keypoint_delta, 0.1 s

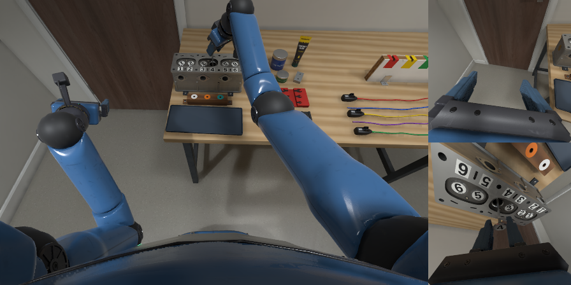R -1 494 711, -34 84 42, -76 2 -65, 30. L -379 460 406, -31 53 79, 94 29 17, 94. Camera 671, 0 86 51, 100 0 0

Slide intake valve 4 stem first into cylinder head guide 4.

R501501500477501481523500520 L500500500
